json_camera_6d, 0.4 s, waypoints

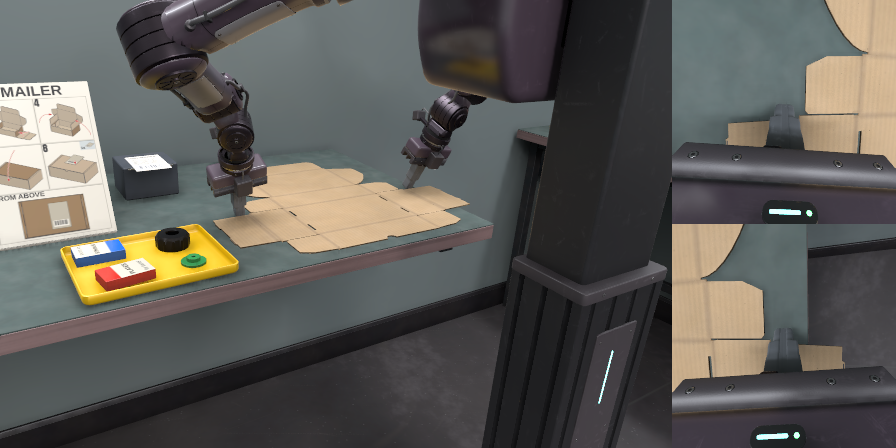R 181 -102 1430, -38 74 55, 81 -3 59, 0. L -204 -31 1208, -8 69 72, 89 -28 37, 0. Base. Camera 447, 4 -93 -37
{"right": {"position": [0.181, -0.102, 1.430], "rotation": [-0.454, -0.670, 0.587, 0.806, -0.027, 0.592], "gripper": 0.000}, "left": {"position": [-0.204, -0.031, 1.208], "rotation": [-0.455, -0.667, 0.590, 0.887, -0.278, 0.370], "gripper": 0.000}, "base": [0.000, 0.000, 0.000]}

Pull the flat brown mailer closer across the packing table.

{"right": {"position": [0.205, -0.083, 1.394], "rotation": [-0.458, -0.662, 0.593, 0.806, -0.027, 0.592], "gripper": 0.000}, "left": {"position": [-0.182, -0.014, 1.173], "rotation": [-0.456, -0.660, 0.597, 0.887, -0.278, 0.369], "gripper": 0.000}, "base": [0.000, 0.000, 0.000]}
